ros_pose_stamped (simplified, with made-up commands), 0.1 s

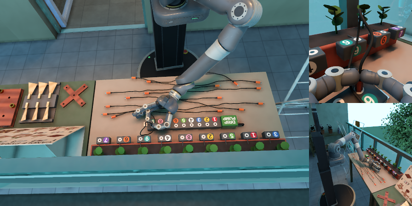R 642 -208 63, 66 -72 -20, -74 -67 0, 0, tips 0 -13 158, 30 94 176, 0 9 160, -30 95 176. Base. Camera 961 -172 1009, -42 0 -91, 13 99 -7
pose: {position: {x: 0.6421, y: -0.2078, z: 0.0631}, orientation: {x: 0.709, y: -0.314, z: 0.578, w: 0.254}}
gripper: {position: 0.0000}
thumb: {thumb_x: 0.0000, thumb_y: -0.0133, thumb_z: 0.1577}
index: {index_x: 0.0303, index_y: 0.0943, index_z: 0.1762}
middle: {middle_x: 0.0000, middle_y: 0.0088, middle_z: 0.1598}
ring: {ring_x: -0.0303, ring_y: 0.0951, ring_z: 0.1759}
base: {forward: 0.0000, left: 0.0000, turn_left: 0.000}

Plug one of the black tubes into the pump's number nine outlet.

pose: {position: {x: 0.6423, y: -0.2079, z: 0.0619}, orientation: {x: 0.709, y: -0.315, z: 0.577, w: 0.254}}
gripper: {position: 0.0053}
thumb: {thumb_x: 0.0000, thumb_y: -0.0213, thumb_z: 0.1577}
index: {index_x: 0.0303, index_y: 0.1143, index_z: 0.1652}
middle: {middle_x: 0.0000, middle_y: 0.0168, middle_z: 0.1588}
ring: {ring_x: -0.0303, ring_y: 0.1172, ring_z: 0.1639}
base: {forward: 0.0000, left: 0.0000, turn_left: -0.001}
